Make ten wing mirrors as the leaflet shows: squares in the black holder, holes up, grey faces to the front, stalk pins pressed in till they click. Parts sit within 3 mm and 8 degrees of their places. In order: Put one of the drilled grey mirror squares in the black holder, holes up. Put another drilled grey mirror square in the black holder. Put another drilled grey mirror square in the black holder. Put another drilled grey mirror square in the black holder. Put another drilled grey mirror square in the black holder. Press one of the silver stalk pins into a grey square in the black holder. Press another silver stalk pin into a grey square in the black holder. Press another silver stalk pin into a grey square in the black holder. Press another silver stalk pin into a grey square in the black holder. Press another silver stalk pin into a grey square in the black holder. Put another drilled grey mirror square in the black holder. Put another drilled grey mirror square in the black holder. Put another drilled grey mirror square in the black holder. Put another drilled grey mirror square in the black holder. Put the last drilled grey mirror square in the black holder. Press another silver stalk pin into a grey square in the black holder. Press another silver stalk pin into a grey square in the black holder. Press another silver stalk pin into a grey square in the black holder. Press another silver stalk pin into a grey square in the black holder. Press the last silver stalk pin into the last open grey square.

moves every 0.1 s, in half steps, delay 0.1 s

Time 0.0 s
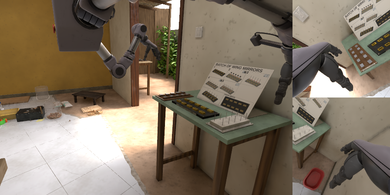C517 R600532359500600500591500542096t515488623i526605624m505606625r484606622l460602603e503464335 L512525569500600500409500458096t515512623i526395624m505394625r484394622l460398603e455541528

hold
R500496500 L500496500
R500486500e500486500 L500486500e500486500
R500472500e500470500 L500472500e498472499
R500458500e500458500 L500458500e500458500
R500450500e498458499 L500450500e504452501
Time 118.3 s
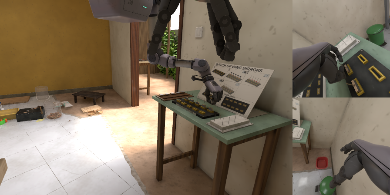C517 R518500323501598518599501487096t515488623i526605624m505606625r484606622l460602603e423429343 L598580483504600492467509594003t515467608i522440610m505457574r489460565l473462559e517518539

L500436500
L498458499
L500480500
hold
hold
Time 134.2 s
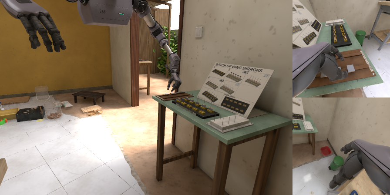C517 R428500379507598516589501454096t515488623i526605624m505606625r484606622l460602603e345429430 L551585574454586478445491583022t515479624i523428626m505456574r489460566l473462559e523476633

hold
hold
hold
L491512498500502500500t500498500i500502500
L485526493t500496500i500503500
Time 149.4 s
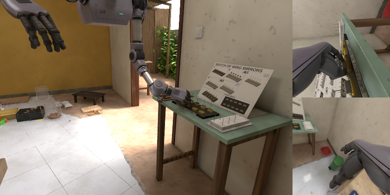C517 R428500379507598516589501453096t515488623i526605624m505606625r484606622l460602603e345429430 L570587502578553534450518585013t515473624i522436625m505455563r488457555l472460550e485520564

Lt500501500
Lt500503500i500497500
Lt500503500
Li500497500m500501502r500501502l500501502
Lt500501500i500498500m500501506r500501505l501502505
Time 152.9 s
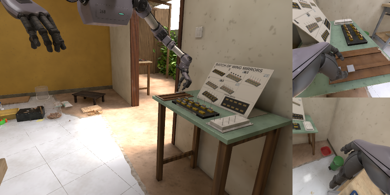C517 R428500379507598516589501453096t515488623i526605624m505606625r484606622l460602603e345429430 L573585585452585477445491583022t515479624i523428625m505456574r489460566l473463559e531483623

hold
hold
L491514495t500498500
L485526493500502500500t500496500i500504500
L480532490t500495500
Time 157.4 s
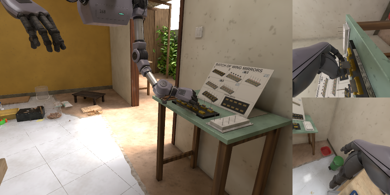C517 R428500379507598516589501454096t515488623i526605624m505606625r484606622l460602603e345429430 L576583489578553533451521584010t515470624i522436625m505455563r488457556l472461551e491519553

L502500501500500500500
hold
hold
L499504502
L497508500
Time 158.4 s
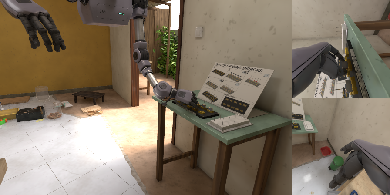C517 R428500379507598516589501453096t515488623i526605624m505606625r484606622l460602603e345429430 L576587489579553533451521584010t515470624i522436625m505455563r488457556l472461551e493519552

hold
L500500500
hold
Lt501491497i499509497l500499500
Lt501496499i500504499
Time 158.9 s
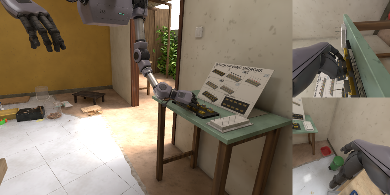C517 R428500379507598516589501454096t515488623i526605624m505606625r484606622l460602603e345429430 L576587489578553533451521584010t515470624i522436625m505455563r488457556l472461551e494519552

Lt500501500i500499500l500501500
Ll500501500
Lt500501500i500499500
Li500499500
Lt500502500i500498500
Lt500503500i500497500
Lt500504500m500500502r500501502l500500501
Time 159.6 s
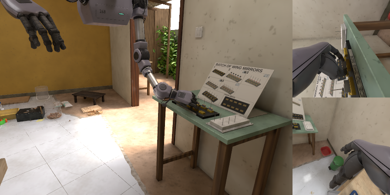C517 R428500379507598516589501454096t515488623i526605624m505606625r484606622l460602603e345429430 L576587489578553533451521584014t514473624i522433626m505455563r488457556l472461551e494519552

Li500499500m500501505r500501505l500501504
Lm500500506r500501505l500501505
L502480501497500508500m500500506r500501505l500501505
L500454503493500515500i500499500m500500506r500501505l500501504
L496444522490500525500t500503500i500497500r500501504
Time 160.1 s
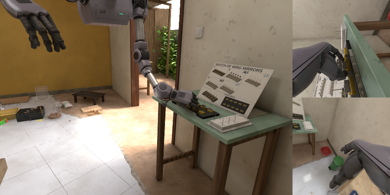C517 R428500379507598516589501453096t515488623i526605624m505606625r484606622l460602603e345429430 L576586489577554532450521584018t514476624i522431626m505456569r488458561l473462556e493519553

L490450545488500531500r500501503l500500502
L485466575486502535500
L479486595485502536500t501501500m500500501
L476500606486500535500
L476502606486500535500
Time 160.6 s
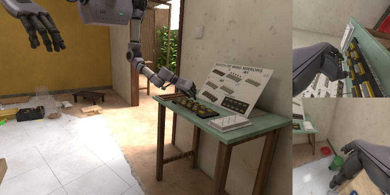C517 R428500379507598517589501454096t515488623i526605624m505606625r484606622l460602603e345429430 L571577506557579522446516582022t515479624i523428626m505456574r489460566l473462559e477519573

L476502606486500535500
L477504608486500537500
L482506605487500536500
L489504605486502537500
L502504602486502537500
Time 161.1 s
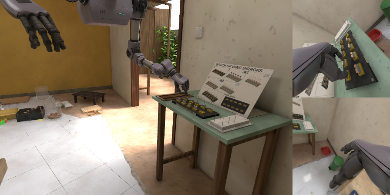C517 R428500379507598517589501454096t515488623i526605624m505606625r484606622l460602603e345429430 L564578532530595510443510581022t515479624i523428626m505456574r489460566l473462559e481511604

L516502603486500537500
L530504602486500537500
L540504599486500537500
L541504587487500533500
L535502565490500525500
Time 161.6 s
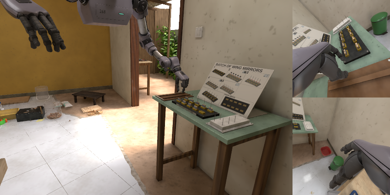C517 R428500379507598517589501454096t515488623i526605624m505606625r484606622l460602603e345429430 L568579556501600498442502581022t515479624i523428626m505456574r489460566l473462559e504492628

L528502552491500521500
L526502551493500519500
L527502554493500519500
L526502548494500518500
L526502545494500518500
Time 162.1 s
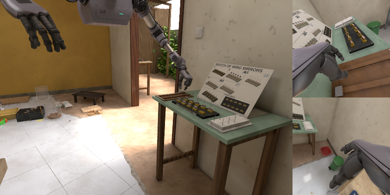C517 R428500379507598517589501454096t515488623i526605624m505606625r484606622l460602603e345429430 L575580572480597489442497582022t515479624i523428626m505456574r489460566l473462559e529473632

L524502544493500519500
L530504553492500524500
L538506565489502527500
L538514562489502527500
L525528542489500524500
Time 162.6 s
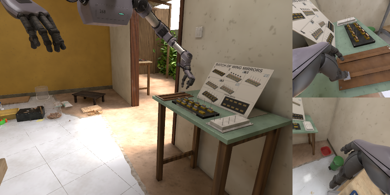C517 R428500379507598516589501453096t515488623i526605624m505606625r484606622l460602603e345429430 L582580585464592483443493582022t515479624i523428626m505456574r489460566l473462559e534476626

L508536519493500519500
L496526502497502513500
hold
L499502504502500501500
hold
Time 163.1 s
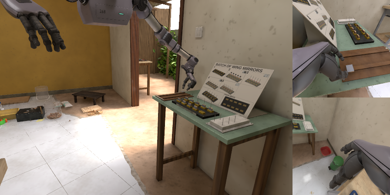C517 R428500379507598516589501453096t515488623i526605624m505606625r484606622l460602603e345429430 L584585590452585477445491583022t515479624i523428626m505456574r489460566l473462559e540489609

hold
L492514497t500498500i500502500
L485528493t500496500i500503500
L480534490t500492499i499508499m500500497r500500498l500500498
L485528491t500498500i500502500m500501500r500500501l500501500
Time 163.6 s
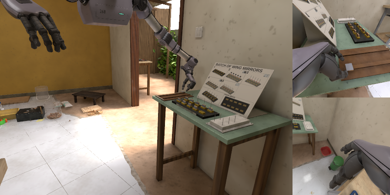C517 R428500379507598517589501454096t515488623i526605624m505606625r484606622l460602603e345429430 L583588590452585477445491583020t515477624i523430626m505456574r489460566l473462559e539490607

L492516497t500497500i500503500r500500501l500500501
L497506500t500498501i500503501m500500502l500500501
Lt500497500i500504500
Lt500496500i500505500
Lt500497499i500504499
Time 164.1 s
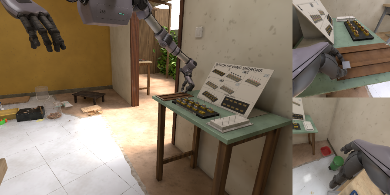C517 R428500379507598516589501454096t515488623i526605624m505606625r484606622l460602603e345429430 L581592588452585477445491583012t515473625i522435626m505456575r489460566l473462559e540493603

Lt500493498i499508497m500500498r500500498l500500499
L502498501501502498500t501488497i499512496m500500497r500500497l500500497
L503486502504500495500m500500497
L500472500505500491500t502488497m500500497r500500497l500500497
L493464499504500488500m500500497r500500497l500500498
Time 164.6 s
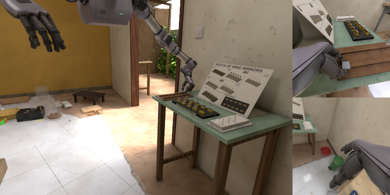C517 R428500378507598516589501453096t515488623i526605624m505606625r484606622l460602603e345429430 L581591588453586478445491583010t514472624i522437625m505456572r489460564l473462557e538491607

L493460489503500487500m500500497l500500498
L488456470506498482500m500500497r500500497l500500498
L478454453511498476500
L469460448510500477500t503489497m500500497r500499497l500499498
L472472451506500482500
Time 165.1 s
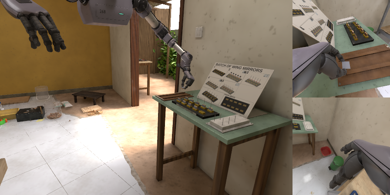C517 R428500379507598517589501454096t515488623i526605624m505606625r484606622l460602603e345429430 L578580583468594486443493582010t514471624i522437626m505456567r489460559l473462554e534470630

L479486458504500485500m500500497r500499498l500499498
L481492463503500487500
L482490461503500487500
L482488458504500488500m500499498r500499499l500499499
L479486456505498486500
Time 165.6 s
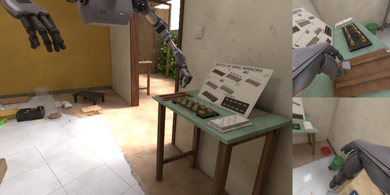C517 R428500379507598517589501453096t515488623i526605624m505606625r484606622l460602603e345429430 L574576573479597490443496582010t515471624i522437626m505456564r488458557l473461552e530468634

L477486452505498484500
L475486448505498481500
L476486446506500479500
L471484432508500476500
L464480412510500470500
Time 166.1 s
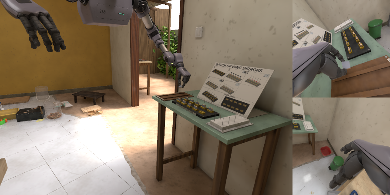C517 R428500379507598516589501453096t515488623i526605624m505606625r484606622l460602603e345429430 L568572559495600496442501582010t515471624i522437626m505455562r488458556l472460551e510484633

L466480393514498465500
L478486384515498461500
L498496382515498461500
L514506384517498462500
L524514384515498464500
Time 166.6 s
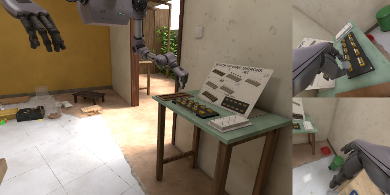C517 R428500379507598516589501453096t515488623i526605624m505606625r484606622l460602603e345429430 L565569532526596509442508581010t515471624i522437626m505455562r488458556l472460551e481514599

L526516384515500464500
L528518388515500464500
L530520386515498464500
L529520384514500463500
L529520384514500463500
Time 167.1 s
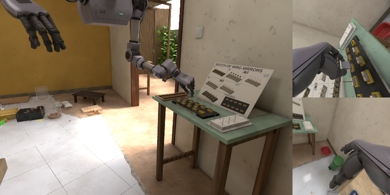C517 R428500379507598516589501453096t515488623i526605624m505606625r484606622l460602603e345429430 L574572502554581523444514582010t515471624i522437626m505455562r488458556l472460551e480520564

L529524391513500464500
L529528401513500467500
L523538424510502470500
L516548457508502476500
L507546488505502484500
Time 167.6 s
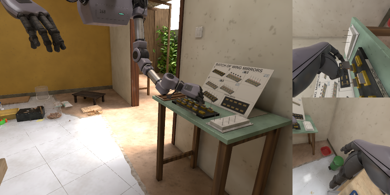C517 R428500378507598516589501453096t515488623i526605624m505606625r484606622l460602603e345429430 L581578477575557532449520584010t515471624i522437626m505455562r488458556l472460551e498516542

L504526501
hold
L500502503
hold
L500504503
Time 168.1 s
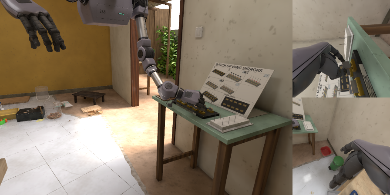C517 R428500379507598516589501454096t515488623i526605624m505606625r484606622l460602603e345429430 L582583476578553533451521584010t515471624i522437626m505455562r488458556l472460551e501515540

L502506501
L500510500
L500514500
L499516502
L502514501
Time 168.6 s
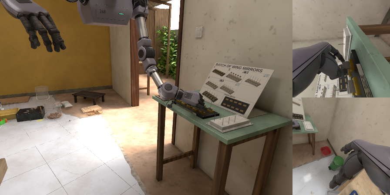C517 R428500379507598516589501453096t515488623i526605624m505606625r484606622l460602603e345429430 L582585477578553533451521584010t515471624i522437626m505455562r488458556l472460551e503514539

L500510500
L500506500
hold
hold
hold
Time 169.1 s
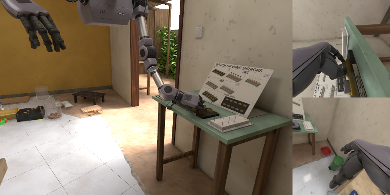C517 R428500379507598516589501453096t515488623i526605624m505606625r484606622l460602603e345429430 L582587477578553533451521584010t515471624i522437626m505455562r488458556l472460551e504514537

Lt501494499i499506498
Lt500499500i500501500
Lt500501500i500499500
hold
Lt500501500i500499500
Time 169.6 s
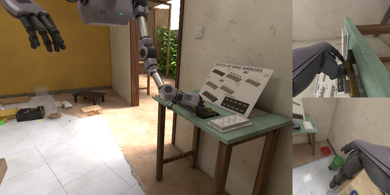C517 R428500379507598516589501453096t515488623i526605624m505606625r484606622l460602603e345429430 L582587477578553533451521584013t515473624i522435626m505455562r488458556l472460551e504514537

Lt500501500i500499500
Lt500504500i500496500
hold
Lt500502500m500501504r500501503l500501503
Lm500502507r500502506l501502505
L500486500m500502508r500503507l501502505
L500460500m500500506r500501506l500501505
